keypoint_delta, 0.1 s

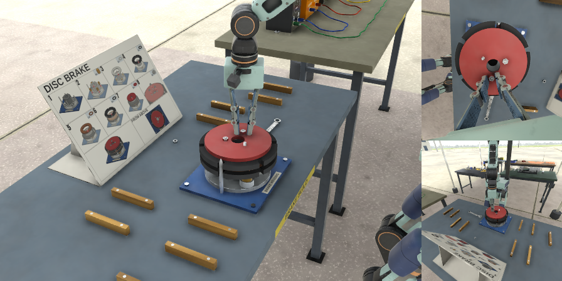R 69 619 1046, 0 100 0, -99 0 10, 21. Base. Camera 758, -1 53 84, 100 3 0

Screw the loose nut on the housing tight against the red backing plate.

R500500500488500502510500499 B500500500
